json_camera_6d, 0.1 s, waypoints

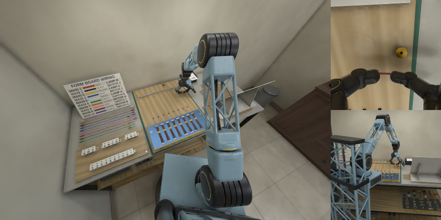R 173 -171 1089, 0 58 81, 96 -23 16, 18, tips 0 -23 158, 30 120 161, 0 18 160, -30 115 164. Base. Head 7 54. Camera 827, 0 -59 -81
{"arm": {"position": [0.173, -0.171, 1.089], "rotation": [-0.284, -0.778, 0.560, 0.959, -0.234, 0.162], "gripper": 0.018, "thumb": [0.000, -0.023, 0.158], "index": [0.030, 0.120, 0.161], "middle": [0.000, 0.018, 0.160], "ring": [-0.030, 0.115, 0.164]}, "base": [0.000, 0.000, 0.000], "head": [0.118, 0.938]}

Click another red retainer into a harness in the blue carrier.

{"arm": {"position": [0.164, -0.086, 1.025], "rotation": [-0.265, -0.778, 0.570, 0.964, -0.213, 0.158], "gripper": 0.016, "thumb": [0.000, -0.023, 0.157], "index": [0.030, 0.121, 0.160], "middle": [0.000, 0.017, 0.159], "ring": [-0.030, 0.116, 0.164]}, "base": [0.000, 0.000, 0.000], "head": [0.105, 0.926]}
